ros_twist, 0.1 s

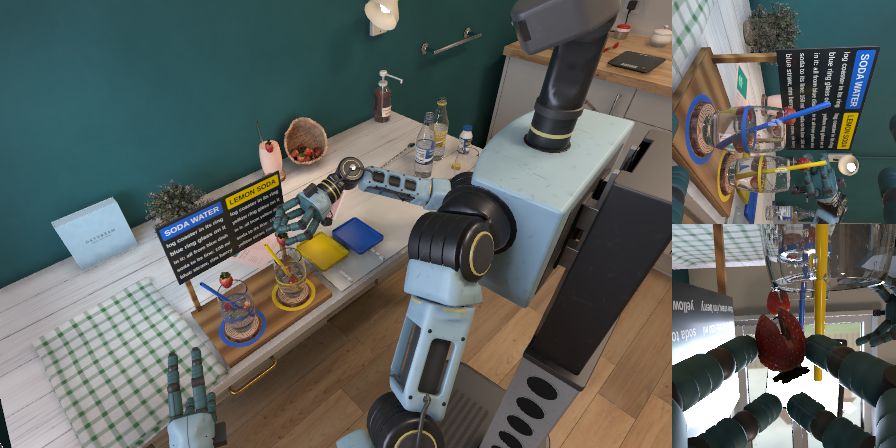R 481 232 202, 8 96 -27, -99 9 3, 23, tips 18 -21 131, 19 18 131, -19 9 128, -19 -9 128. L 339 569 165, 86 -51 -7, 3 -8 100, 112, tips 19 66 131, 19 -66 131, -19 -66 131, -19 66 131. Base. Camera -102 639 823, 54 -54 -65, -73 -68 -4

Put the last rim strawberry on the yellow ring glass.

right_twist: {linear: {x: 0.000, y: 0.000, z: 0.000}, angular: {x: 0.00, y: 0.00, z: 0.00}}
right_gripper: {position: 0.009}
right_thumb: {thumb_x: 0.000, thumb_y: 0.000, thumb_z: 0.000}
right_index: {index_x: 0.000, index_y: 0.000, index_z: 0.000}
right_middle: {middle_x: 0.000, middle_y: 0.000, middle_z: 0.000}
right_ring: {ring_x: 0.000, ring_y: 0.000, ring_z: 0.000}
left_twist: {linear: {x: 0.000, y: 0.000, z: 0.000}, angular: {x: 0.00, y: 0.00, z: 0.00}}
left_gripper: {position: 0.112}
left_thumb: {thumb_x: 0.000, thumb_y: 0.000, thumb_z: 0.000}
left_index: {index_x: 0.000, index_y: 0.000, index_z: 0.000}
left_middle: {middle_x: 0.000, middle_y: 0.000, middle_z: 0.000}
left_ring: {ring_x: 0.000, ring_y: 0.000, ring_z: 0.000}
cmd_vel: {linear: {x: 0.000, y: 0.000}, angular: {z: 0.00}}
